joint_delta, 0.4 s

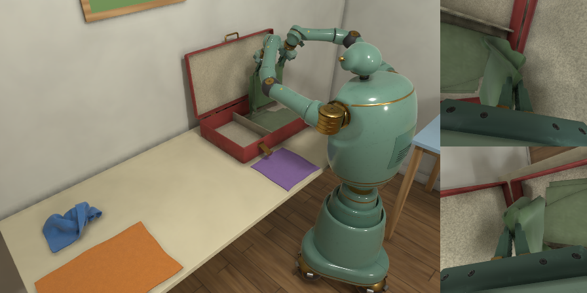R joints 129 19 -107 68 -109 90 111, 673 -127 311, 44 0 -90, -90 -1 -44, 8. L joints 107 6 -64 60 102 -124 0, 672 61 310, 44 2 -90, 90 1 44, 7. Torso joints 256. Base. Camera -535 1309 1037, 64 -51 -57, -64 -76 -4

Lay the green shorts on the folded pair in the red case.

R451491500474474441526498 L460491498472399588429498 B500500500
